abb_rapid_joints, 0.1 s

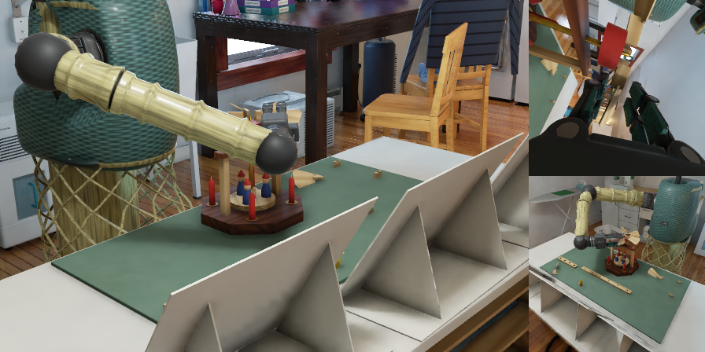R joints 107 40 55 84 17 -93 155, 712 -120 252, -63 78 2, -3 -5 100, 37. Torso joints 573. Base. Camera 1743 -1377 702, -61 72 -34, 77 64 -2
MoveAbsJ [106.6,40.2,54.5,83.6,16.6,-93.3,154.6], vmax, fine, tool0;
g_MoveTo 37.4;
Set_torso [572.9];
Set_base [0.0,0.0,0.0];

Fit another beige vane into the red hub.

MoveAbsJ [106.0,40.2,55.2,80.3,16.3,-96.1,155.6], vmax, fine, tool0;
Set_torso [571.4];
